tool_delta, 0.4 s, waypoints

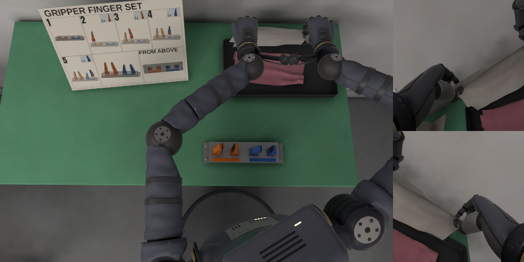R 360 892 568, 0 87 49, -1 -49 87, 0, tips 16 41 123, 16 57 124, 7 45 64, -10 42 57, -22 41 52. L 165 892 566, -1 87 49, 1 49 -87, 0, tips 16 -45 123, 16 -60 125, 6 -45 64, -10 -42 57, -22 -42 52. Base. Camera 1040, 0 97 25, 100 0 0

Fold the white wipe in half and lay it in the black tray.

R500455519506500500500t500504499i500496499m500499500r500500500l500500500 L499544519495500500500t499497500i500504499m500500500r500500500l501500499
